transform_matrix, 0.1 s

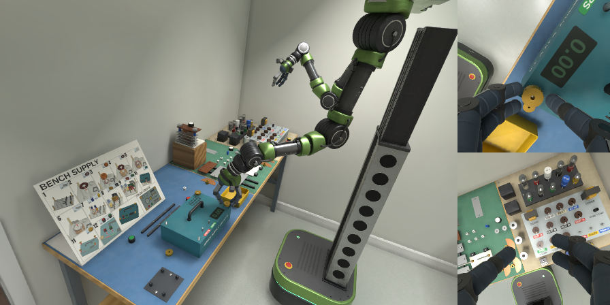R 534 -266 1243, 37 -4 -93, -26 -96 -6, 42, tips 0 -30 145, 12 29 147, -12 29 146. L 437 539 904, 1 0 -100, 88 47 1, 27, tips 0 23 145, 12 -21 146, -12 -21 146. Base. Camera 111 1299 1556, 36 -81 -46, -89 -45 9
right matrix: 0.893 -0.256 0.371 0.534 -0.260 -0.965 -0.039 -0.266 0.368 -0.062 -0.928 1.243; gripper: 0.042; thumb: 0.000 -0.030 0.145; index: 0.012 0.029 0.147; middle: -0.012 0.029 0.146
left matrix: -0.468 0.884 0.007 0.437 0.884 0.468 0.001 0.539 -0.003 0.007 -1.000 0.904; gripper: 0.027; thumb: 0.000 0.023 0.145; index: 0.012 -0.021 0.146; middle: -0.012 -0.021 0.146
base: 0.000 0.000 0.000

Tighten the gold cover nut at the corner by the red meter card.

right matrix: 0.892 -0.256 0.371 0.534 -0.260 -0.965 -0.039 -0.266 0.368 -0.062 -0.928 1.243
left matrix: -0.467 0.884 0.007 0.436 0.884 0.467 0.002 0.539 -0.001 0.007 -1.000 0.899
